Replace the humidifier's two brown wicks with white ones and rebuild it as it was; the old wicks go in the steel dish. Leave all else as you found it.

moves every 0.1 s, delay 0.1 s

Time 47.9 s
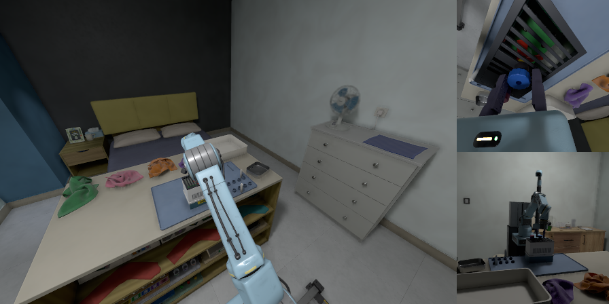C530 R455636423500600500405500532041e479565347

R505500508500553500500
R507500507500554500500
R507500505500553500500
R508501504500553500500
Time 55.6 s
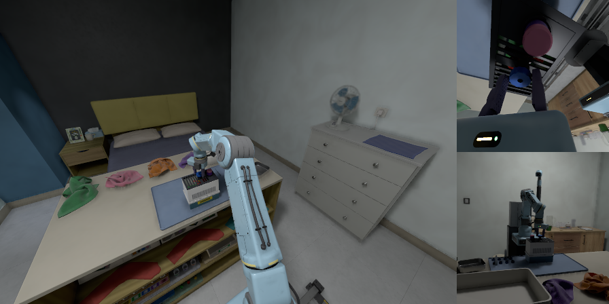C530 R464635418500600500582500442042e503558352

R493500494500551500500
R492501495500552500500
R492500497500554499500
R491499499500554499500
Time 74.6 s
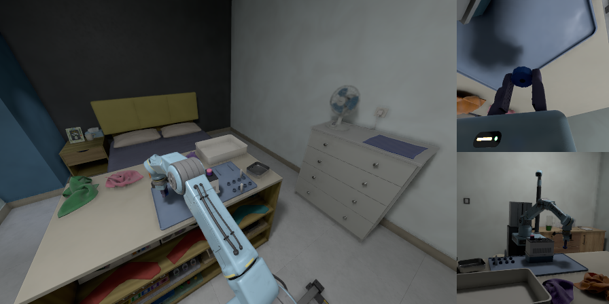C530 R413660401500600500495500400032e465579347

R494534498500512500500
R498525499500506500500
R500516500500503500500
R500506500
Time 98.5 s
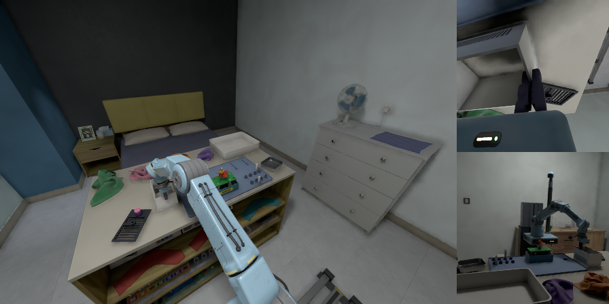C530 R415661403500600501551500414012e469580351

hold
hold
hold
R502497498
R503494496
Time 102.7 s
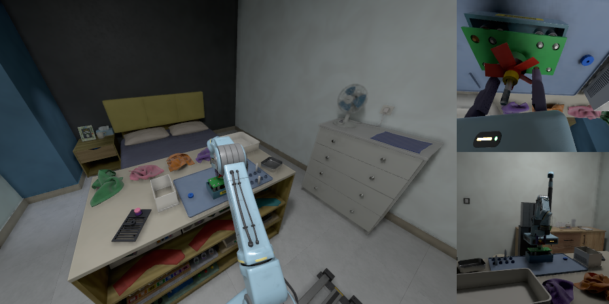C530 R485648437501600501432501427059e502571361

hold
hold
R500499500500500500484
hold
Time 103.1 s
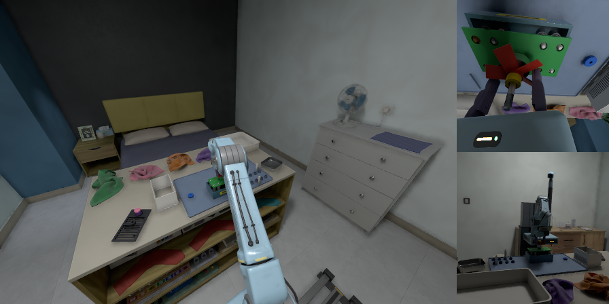C530 R485649437500600501432501427059e502571362

hold
hold
hold
hold
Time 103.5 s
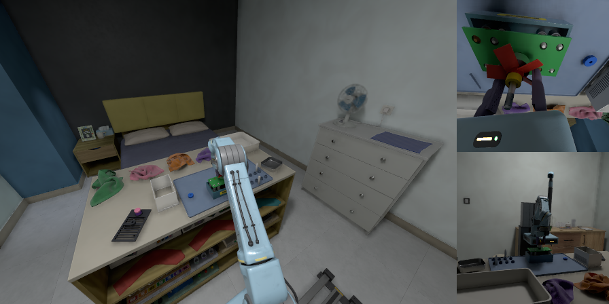C530 R485648437500600501432501427047e502571362

R500496500500500500494
R500491500
R500481500
R500473500
R500466500
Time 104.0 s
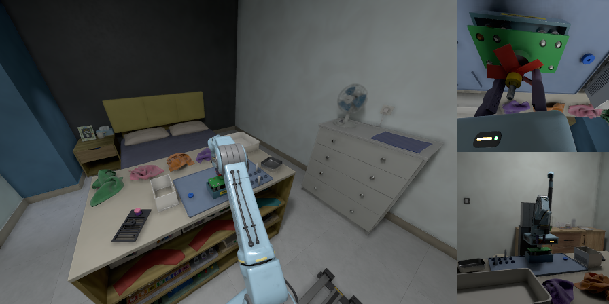C530 R485643437500600501432501427047e502569360

R499462500
R496468497499501500500
R492477494499503500500
R486488490500506500500
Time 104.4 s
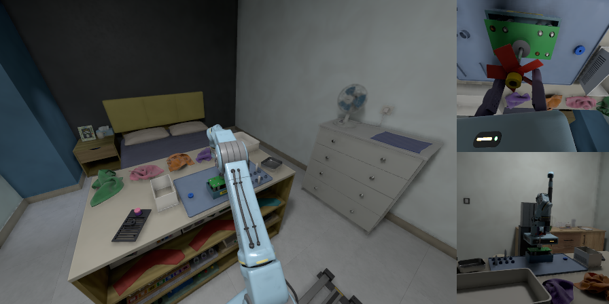C530 R484628436500600500431500428047e502565357

R481497486500509500500
R479504483500514500500
R479509483500518500500
R478511483500519500500
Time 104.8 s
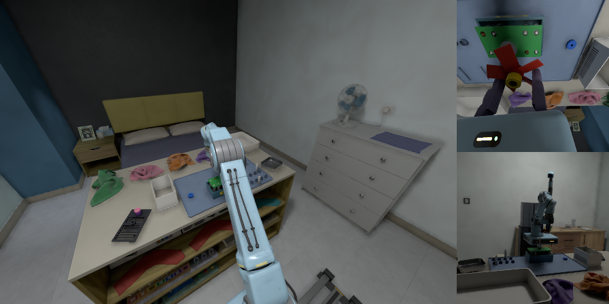C530 R476628430500600500419500441047e496561352

R478513484500520500500
R479516484500521500500
R481517485500521500500
R482519486500520500500
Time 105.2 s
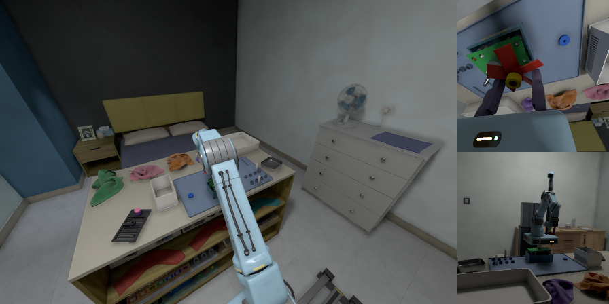C530 R467634423500600500405500468047e490560348

R484522487500521499500
R486525489500521499500
R487526490500521500500
R489527492501521500500
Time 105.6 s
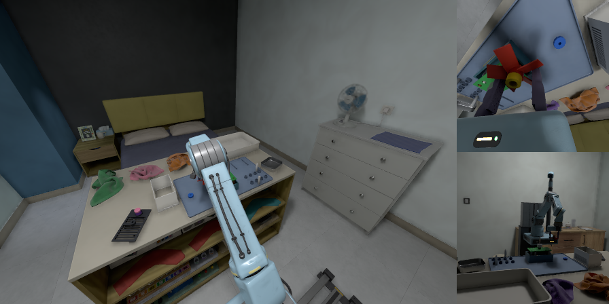C530 R460644418501600500400501499047e482562346

R491527493501520500500
R493529494500521500500
R495529496500520500500
R496530497500518500500
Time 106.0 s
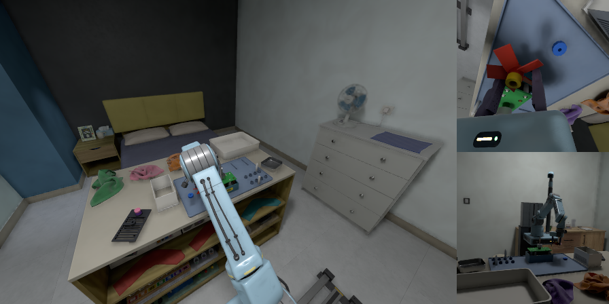C530 R456656415501600500405501530047e476567347

R496530497500516500500
R498528498500512500500
R499524499500507500500
R500517500500503500500
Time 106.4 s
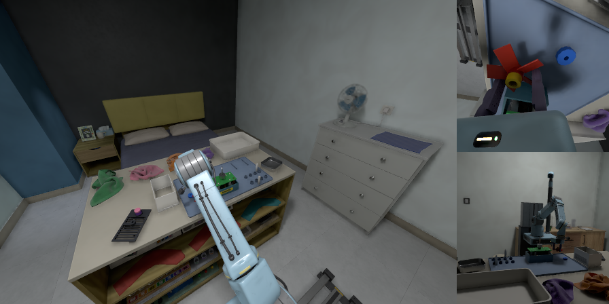C530 R455669414501600500413501549047e472573349

R500511500
hold
R500501500
hold
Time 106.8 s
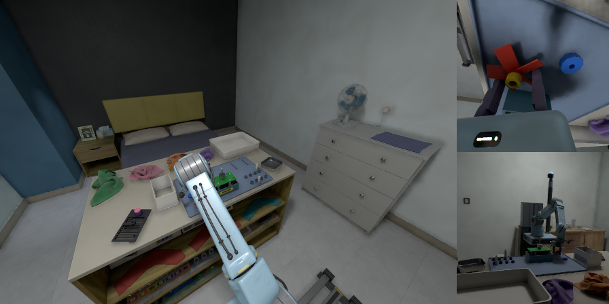C530 R455673414501600500414501551047e472575350

hold
R500503500
R500507500
R500511500
R500512499
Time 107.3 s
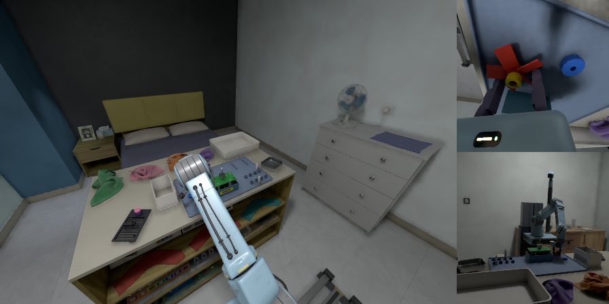C530 R455675414501600500414501551047e471577350

R500511499
R500509500
R500505501
R500502500
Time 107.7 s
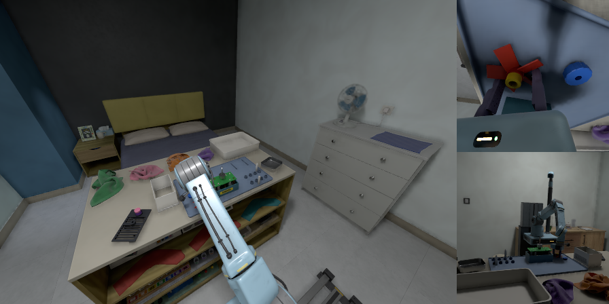C530 R455679414501600500414501551047e471579351

hold
hold
R500502500500500500512
hold
hold
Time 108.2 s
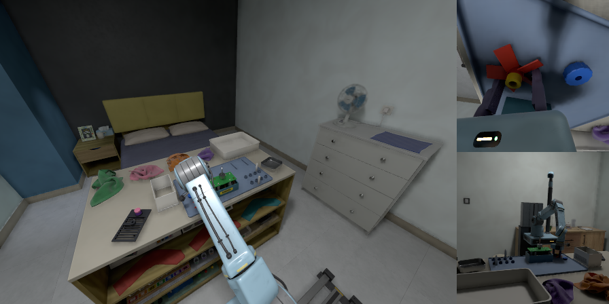C530 R455679414501600500414501551057e471579351

hold
hold
hold
R498499502
R496495503
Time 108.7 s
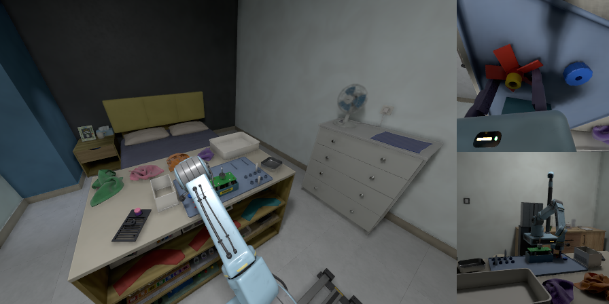C530 R454679414501600500414501551059e471579351

R496487502
R498478501500501501492
R501469504497504502500
R504462507494508504500
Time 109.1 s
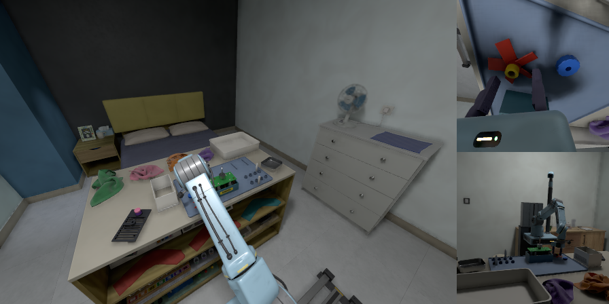C530 R454670415500600498415501553051e472575350

R504460509491512507500
R504459509488515510500
R504460511487517512500
R504460511487517513500
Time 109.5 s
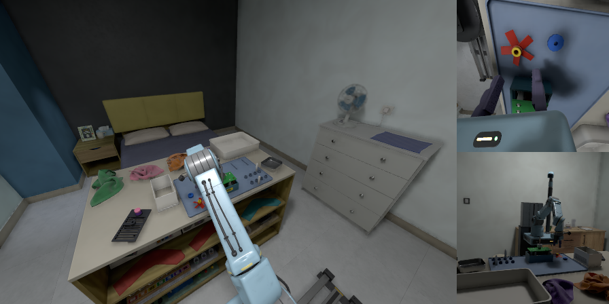C530 R456652419485597484428500570051e482572354

R503459511488517514500
R503460512490517514500
R503464512492514511500
R502469510495510509500
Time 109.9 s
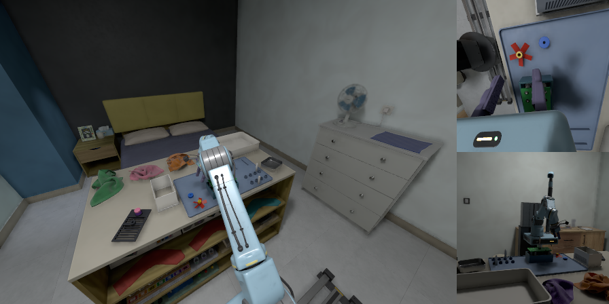C530 R457635424462589476447500585051e492572358

R501479507497505505500
R500486504499502502500
R499495502
R499498501500500501500
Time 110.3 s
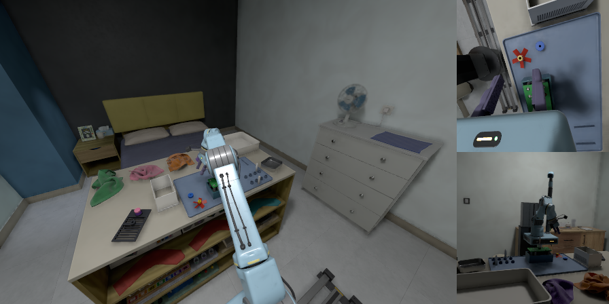C530 R457628426457587476451500587051e494572359

hold
R500501500
hold
B500499500
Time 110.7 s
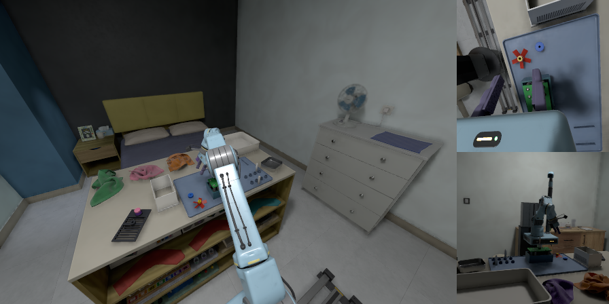C530 R457628426456586476451500587051e495572360

B500491500
B500478500
B500464500
B500453499
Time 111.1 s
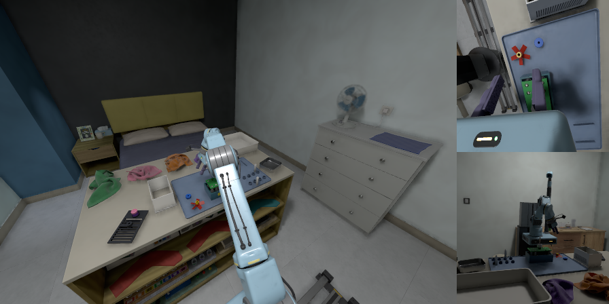C530 R457628426456587476451500587051e495572360

B500445499
B500443500
B500446500
B500454500
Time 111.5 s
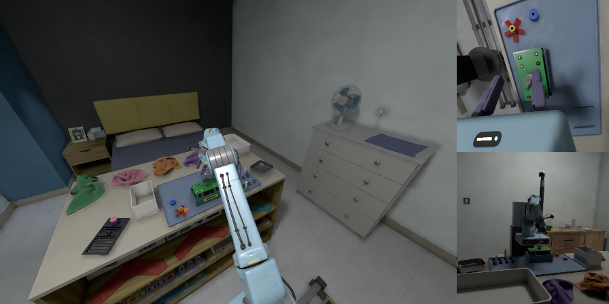C530 R457628426456586476451500587051e494572359

B500466500
B500480500
hold
hold
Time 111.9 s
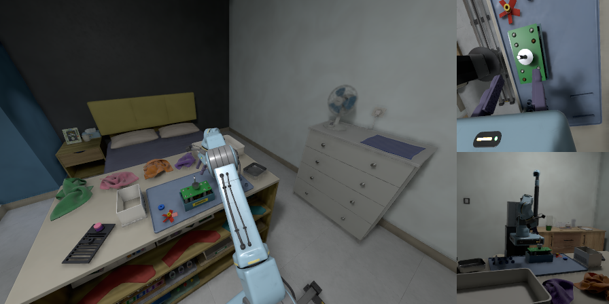C530 R457628426456586476451500587051e494572359

hold
hold
hold
hold
R501504500
